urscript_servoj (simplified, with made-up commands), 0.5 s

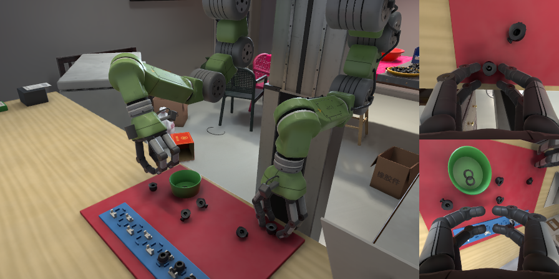R joints -7 -18 66 67 151 144 49, 462 -44 109, -2 43 -90, -2 90 43, 10, tips 18 -13 130, 18 13 131, -18 13 131, -18 -13 131. L joints 3 -65 79 86 39 -115 126, 336 209 27, 11 0 -99, 1 -100 0, 30, tips 19 23 147, 18 -23 147, -18 -23 146, -18 23 146. Torso joints 699. Base. Camera 808 474 508, -62 -64 -45, -72 70 0
right: servoj([-0.1154, -0.3114, 1.1517, 1.1683, 2.6316, 2.5085, 0.8623])
right: rq_move(236)
right: set_thumb([0.018, -0.013, 0.130])
right: set_index([0.018, 0.013, 0.131])
right: set_middle([-0.018, 0.013, 0.131])
right: set_ring([-0.018, -0.013, 0.131])
left: servoj([0.0533, -1.1328, 1.3713, 1.5089, 0.6762, -2.0120, 2.1989])
left: rq_move(194)
left: set_thumb([0.019, 0.023, 0.147])
left: set_index([0.018, -0.023, 0.147])
left: set_middle([-0.018, -0.023, 0.146])
left: set_ring([-0.018, 0.023, 0.146])
set_torso([0.699])
set_base([0.000, 0.000, 0.0000])

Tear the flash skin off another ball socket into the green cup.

right: servoj([-0.1159, -0.3163, 1.1598, 1.1732, 2.6254, 2.5172, 0.8679])
right: rq_move(221)
right: set_thumb([0.018, -0.016, 0.130])
right: set_index([0.018, 0.017, 0.131])
right: set_middle([-0.018, 0.016, 0.131])
right: set_ring([-0.018, -0.016, 0.131])
left: servoj([0.0530, -1.1317, 1.3661, 1.5216, 0.6822, -2.0245, 2.2066])
left: rq_move(228)
left: set_thumb([0.019, 0.014, 0.147])
left: set_index([0.018, -0.014, 0.147])
left: set_middle([-0.018, -0.014, 0.146])
left: set_ring([-0.018, 0.016, 0.147])
set_torso([0.696])
set_base([0.000, 0.000, 0.0001])
